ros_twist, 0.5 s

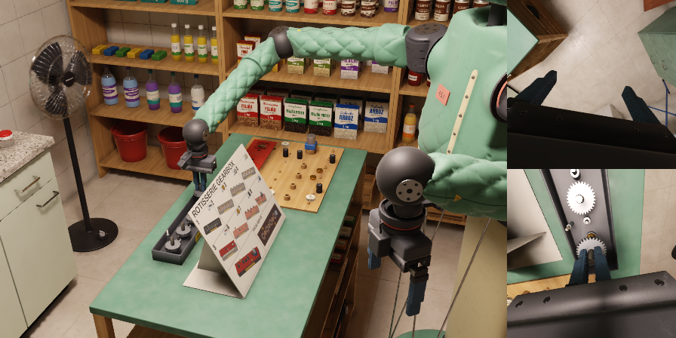R 785 -437 104, 0 0 -100, 79 -61 0, 11. L 694 581 486, 0 0 -100, 0 100 0, 110. Base. Camera 1137 1199 1135, -27 -82 -50, -94 33 -3

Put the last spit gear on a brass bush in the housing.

right_twist: {linear: {x: -0.001, y: -0.001, z: -0.046}, angular: {x: 0.00, y: 0.00, z: 0.00}}
right_gripper: {position: 0.000}
left_twist: {linear: {x: 0.000, y: 0.000, z: 0.000}, angular: {x: 0.00, y: 0.00, z: 0.00}}
left_gripper: {position: 0.110}
cmd_vel: {linear: {x: 0.000, y: 0.000}, angular: {z: 0.000}}
